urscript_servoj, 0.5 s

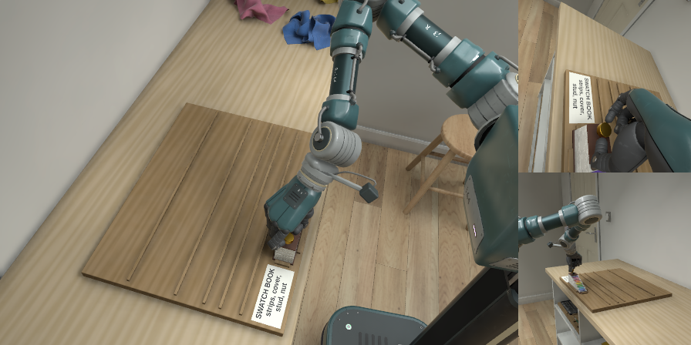R joints 111 32 -125 129 53 -38 64, 410 36 85, 0 -1 -100, 61 80 -1, 14, tips 17 26 107, 17 67 108, 6 44 69, -10 40 61, -22 40 55. Torso joints 700. Base. Camera 442 506 815, 6 -65 -75, -98 -17 7
servoj([1.9375, 0.5571, -2.1737, 2.2451, 0.9178, -0.6625, 1.1121])
rq_move(217)
set_thumb([0.017, 0.026, 0.107])
set_index([0.017, 0.067, 0.108])
set_middle([0.006, 0.044, 0.069])
set_ring([-0.010, 0.040, 0.061])
set_little([-0.022, 0.040, 0.055])
set_torso([0.700])
set_base([0.000, 0.000, 0.0000])

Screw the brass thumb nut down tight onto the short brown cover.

servoj([2.1189, 0.4474, -2.4052, 2.1128, 1.7004, -0.2257, 0.0923])
rq_move(218)
set_index([0.017, 0.067, 0.107])
set_middle([0.006, 0.044, 0.074])
set_ring([-0.010, 0.040, 0.064])
set_little([-0.022, 0.039, 0.059])
set_torso([0.699])
set_base([0.000, 0.000, 0.0006])
